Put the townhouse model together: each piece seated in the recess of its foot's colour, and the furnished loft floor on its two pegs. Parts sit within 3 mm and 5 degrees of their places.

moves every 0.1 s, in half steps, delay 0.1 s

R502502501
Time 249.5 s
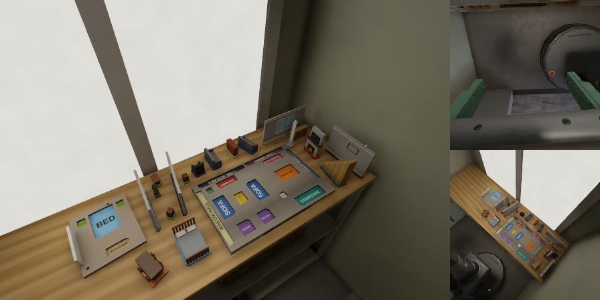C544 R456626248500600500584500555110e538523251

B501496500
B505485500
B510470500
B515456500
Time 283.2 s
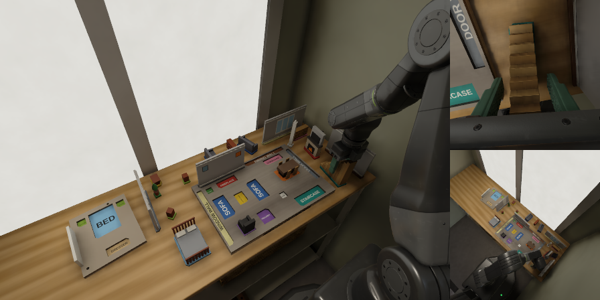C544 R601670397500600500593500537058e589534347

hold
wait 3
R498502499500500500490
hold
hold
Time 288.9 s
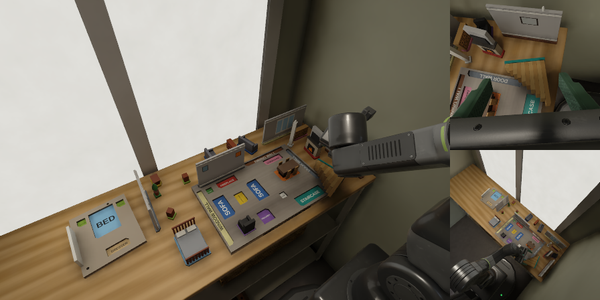C544 R586634382535579551573511433090e589519298

R500540500e499538502
R500552500e495542509
R501552498e495544509
R501546498e498542504
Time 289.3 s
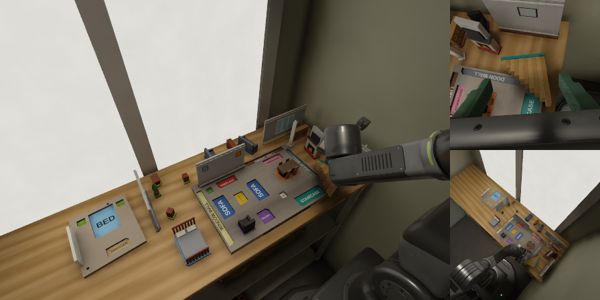C544 R586643382535579551573510433090e588526300

R500540500e500540500
R500540500e500540500
R500540500e500540500
R500540500e501540498
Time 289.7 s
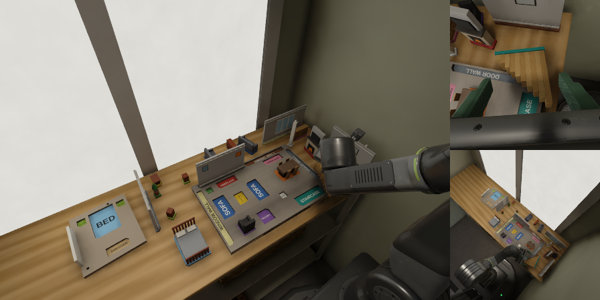C544 R586652382535579551573510433090e588534300

R500540500e501542498
R500542500e500542500
R500542500e501542498
R500534500e506542489
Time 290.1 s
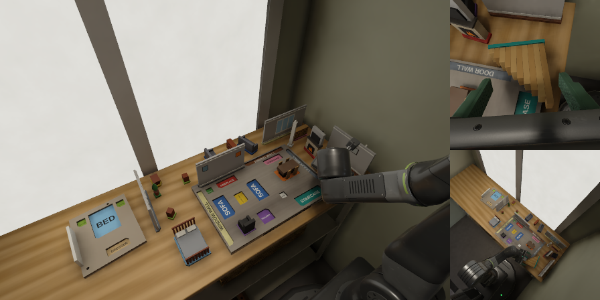C544 R586660382535579551573510433090e588543300

R500518500e507528488
hold
hold
hold
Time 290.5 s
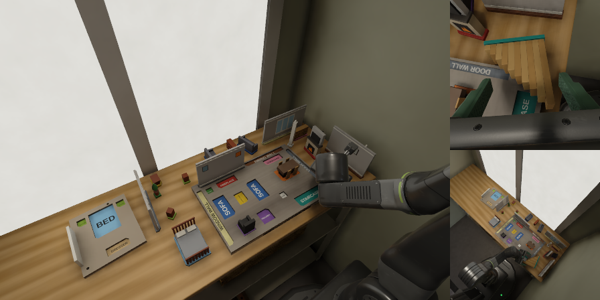C544 R586663382535579551573511433090e589549298

hold
R505514507498500499500
R512528516
R518540526498500499500
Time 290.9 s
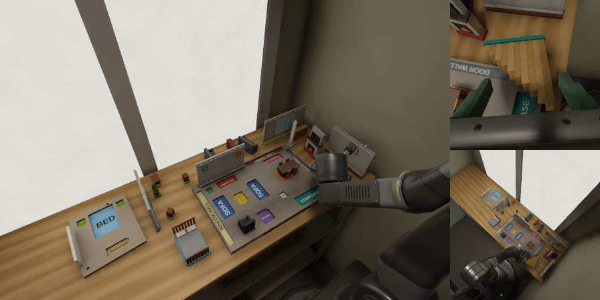C544 R587665383536579550573510433090e588549300

R521546529498498499500
R518544526
R515534519
R509518509
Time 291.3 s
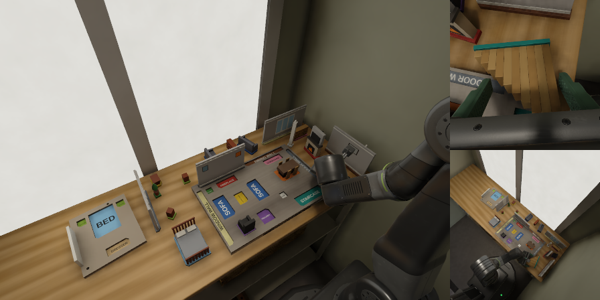C544 R591674389536579550574509433090e584551312

hold
hold
R500502500498500499476
hold
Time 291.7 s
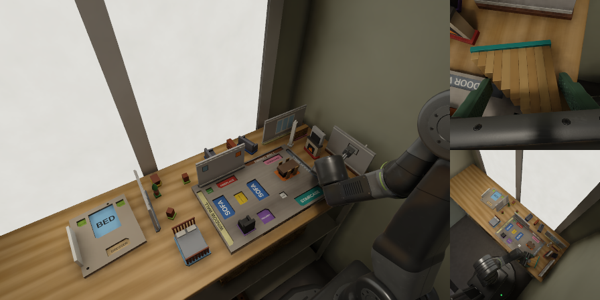C544 R592675390536579550574509433090e584552315

hold
hold
hold
hold
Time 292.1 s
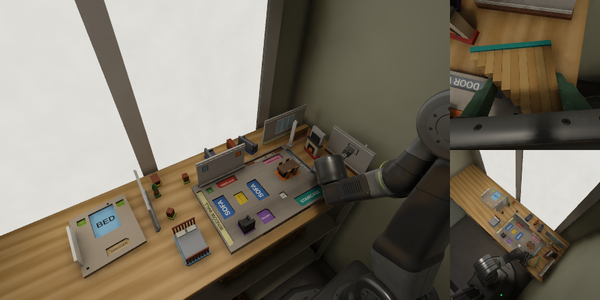C544 R592675390536579549574508433076e584552316

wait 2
R500474500
R497444501499498502500
R492424498494490506500
R489420494485482510500
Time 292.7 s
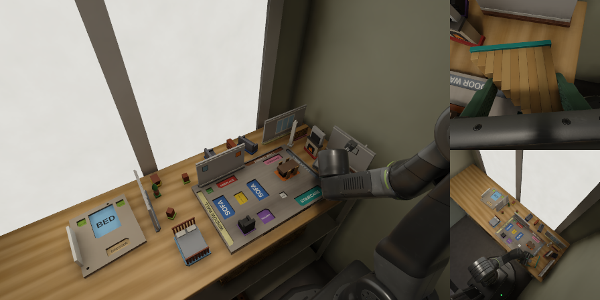C544 R591667390534580549575508434076e586550309

R482432491476474515500
R477454488469466520500
R474472486465462520500
R474482486464460517500
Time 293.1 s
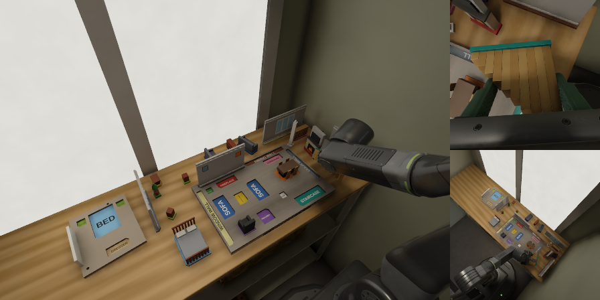C544 R587654388514591538586508449076e592548292

R474490484463458514500
R475494482460458511500
R478498482460458508500
R483502482459458505500
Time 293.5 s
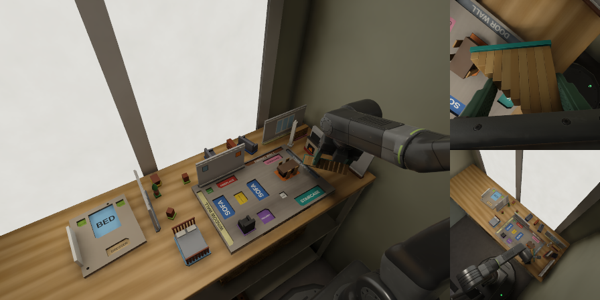C544 R582652384497599513597506476076e592549295

R484506483458458502500
R484506483458458498500
R487506482460460494500
R489506483459458492500
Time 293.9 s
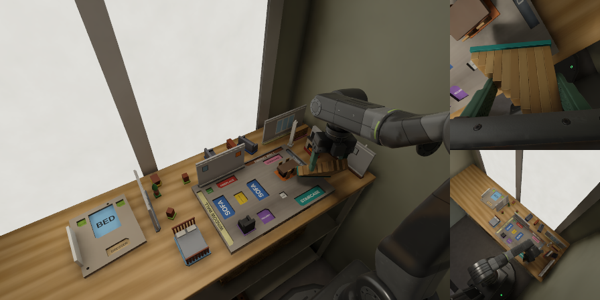C544 R578652381497598482600504505076e588550308

R491510484461458488500
R491514484462458486500
R491520484463458485500
R493528487466460482500
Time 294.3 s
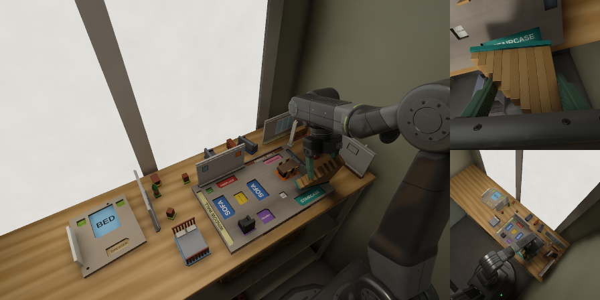C544 R576654377515589457594501535076e581554323

R496540491478472486500
R498546495488484493500
R501532498495494497500
R500512500
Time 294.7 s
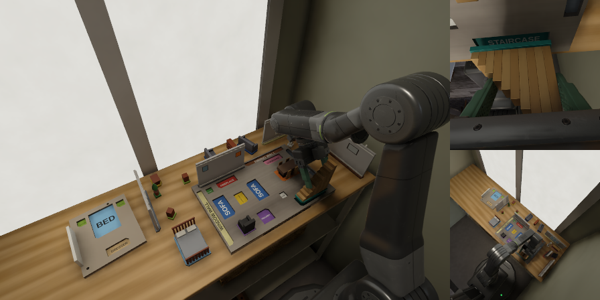C544 R575662376531580448586500552076e573559334

hold
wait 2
R501502498
R501504498
R500506500
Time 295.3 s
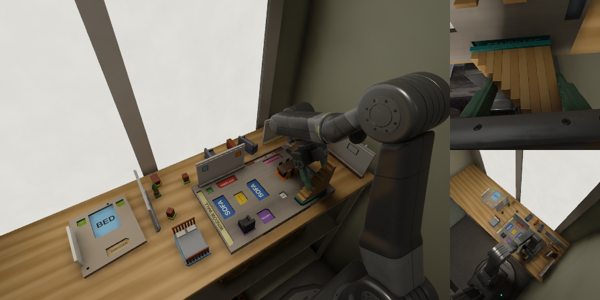C544 R575663376531580448586500551076e572560335

R500508500
R501508498
R501508498
R500508500
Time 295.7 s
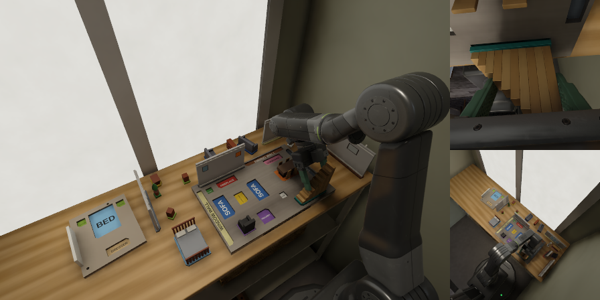C544 R575665376531580448586500551076e572560335

R500508500
R501510498
R501510498
R500508500
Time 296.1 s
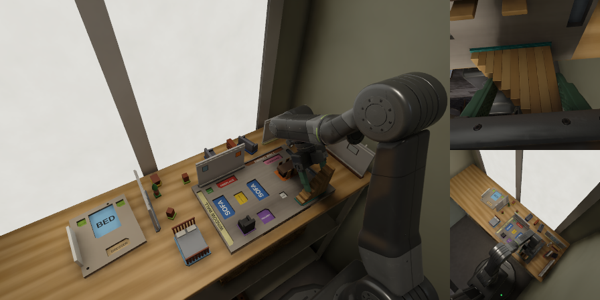C544 R575667376531580448586500551076e572561336

hold
hold
R501502498500500500511
hold
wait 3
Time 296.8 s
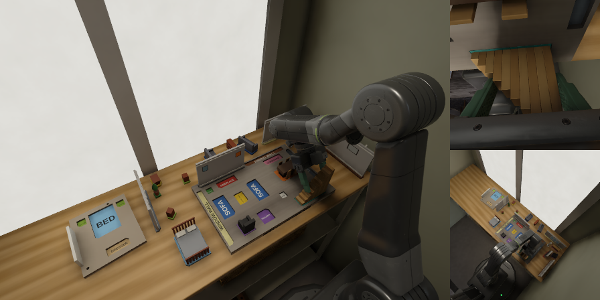C544 R575667376531579448586500551076e571561337

hold
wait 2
R498498499
R498488499e500486500
R500472500e500470500
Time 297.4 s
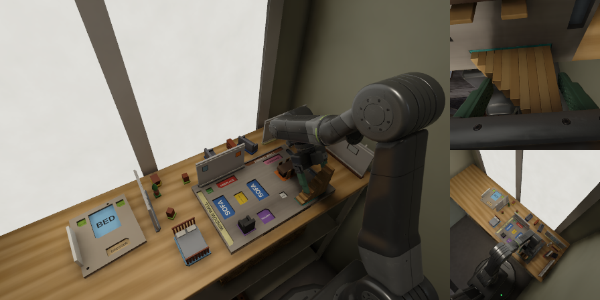C544 R575667376531579448586500551087e571561337

R500458500e500458500
R501450498e502454496
R501448498e503454495
R501454498e501456498
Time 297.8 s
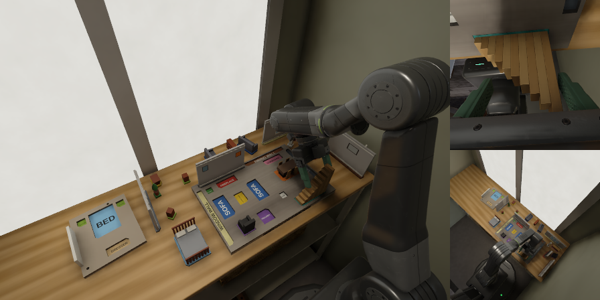C544 R575658376531579448586500551087e572553336

R500456500e500456500
R500460500e499458502
R500460500e500458500
R501460498e500458500
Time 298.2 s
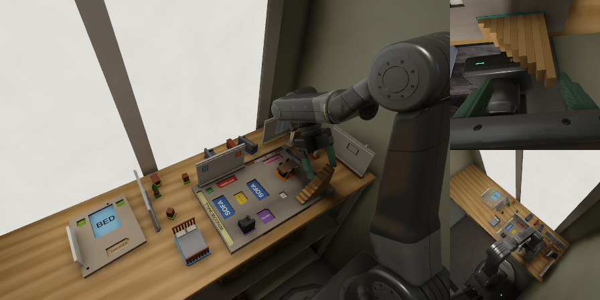C544 R575648376531579448586500551087e572544336

R501460498e500458500
R501462498e499460502
R500468500e497462505
R500480500e496470507
